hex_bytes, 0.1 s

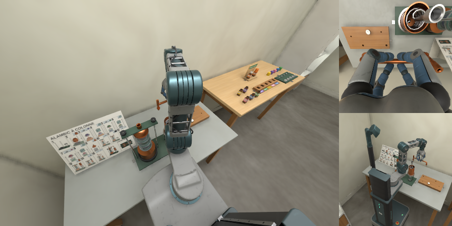R 11 484 556, 0 100 1, -97 0 26, 19, tips 0 -19 156, 19 0 157, 0 20 157, -20 0 157. Base. Camera 836, 0 75 67, 100 0 0

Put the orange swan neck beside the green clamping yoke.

8C482172E800800800F88800800800800800800800800800800800800800800800
